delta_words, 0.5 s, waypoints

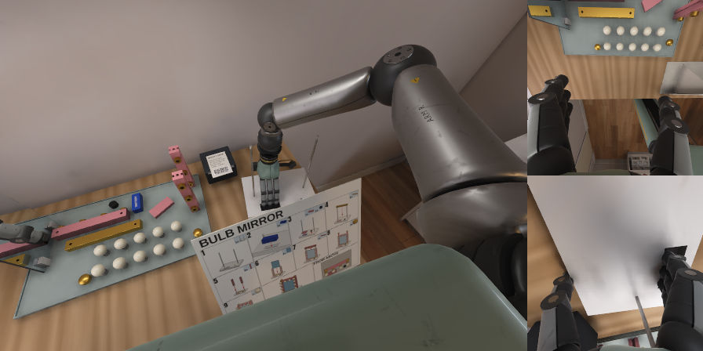R 11 642 434, -4 100 -7, 17 -6 -98, 125, tips 0 -70 146, 23 72 146, 0 73 146, -23 73 146. L -420 302 89, 0 100 0, 95 0 30, 126, tips 0 76 145, 23 -74 147, 0 -74 147, -23 -74 147. Base. Head -17 53. Camera 1429, 0 80 60, 100 0 0

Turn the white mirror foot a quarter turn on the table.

R right 7 away 43 cw 17 tipright 1 close 15t500530506i500478505m500476505r500473506 L right 0 tipaway 0 B500500500 E500500
